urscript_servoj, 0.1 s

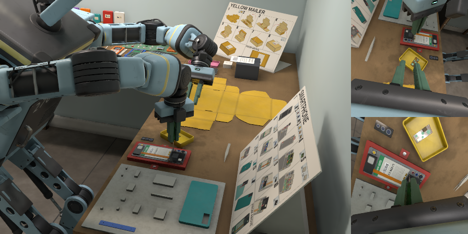R joints 140 6 -114 86 -70 71 122, 510 16 72, 1 0 -100, 75 66 1, 8. L joints 112 55 -78 97 -57 68 -59, 529 182 126, -5 -72 -70, -100 6 0, 20. Torso joints 346. Base. Camera 728 -940 676, -19 86 -48, 97 24 4
servoj([2.4361, 0.0962, -1.9826, 1.4964, -1.2131, 1.2315, 2.1225]) # right
rq_move(237) # right
servoj([1.9531, 0.9602, -1.3621, 1.6854, -0.9909, 1.1894, -1.0274]) # left
rq_move(208) # left
set_torso([0.346])
set_base([0.000, 0.000, 0.0000])

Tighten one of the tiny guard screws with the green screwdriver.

servoj([2.4450, 0.0999, -1.9748, 1.4971, -1.2057, 1.2430, 2.1384]) # right
rq_move(255) # right
servoj([1.9531, 0.9608, -1.3620, 1.6863, -0.9909, 1.1892, -1.0270]) # left
set_base([0.000, 0.000, 0.0001])
